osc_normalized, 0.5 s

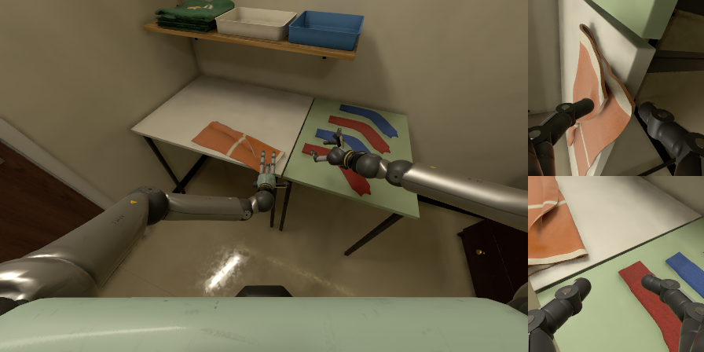R 678 -234 907, 80 39 -45, 53 -81 25, 50, tips 0 -35 145, 23 102 130, 0 33 146, -23 102 129. L 660 -22 763, 89 -10 -44, -44 1 -90, 44, tips 0 32 145, 23 -101 131, 0 -30 147, -23 -103 129. Base. Head 0 53. Camera 130 -2 1440, 60 0 -80, 0 -100 0

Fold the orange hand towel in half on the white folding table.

[0.000, 0.000, 0.000, 0.000, 0.000, 0.000, 0.22, 0.000, 0.000, 0.000, 0.000, 0.000, 0.000, 0.000, 0.000, 0.000, 0.000, 0.000, 0.000, 0.041, -0.001, -0.002, 0.003, -0.013, -0.001, 0.31, 0.000, 0.000, 0.000, 0.000, 0.000, 0.000, 0.000, 0.000, 0.000, 0.000, 0.000, 0.000, 0.000, 0.000, 0.000, 0.000, 0.000]
